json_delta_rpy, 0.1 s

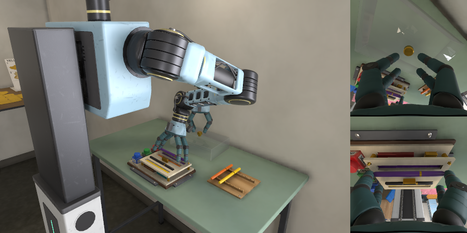R 295 -14 69, -41 0 -91, -1 -100 0, 112, tips 19 -75 126, 19 76 126, -19 70 129, -19 -67 131. L 517 12 102, -8 -5 -100, 55 -83 0, 36, tips 19 26 131, 19 -26 131, -19 -25 131, -19 25 131. Base. Camera -318 -652 557, 67 66 -35, 70 -71 0

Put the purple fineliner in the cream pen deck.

{"right": {"thumb": {"thumb_x": 0.0, "thumb_y": 2.2, "thumb_z": 0.1}, "index": {"index_x": 0.0, "index_y": -3.0, "index_z": 0.0}, "middle": {"middle_x": 0.0, "middle_y": -2.3, "middle_z": 0.1}, "ring": {"ring_x": 0.0, "ring_y": 3.4, "ring_z": 0.1}}}
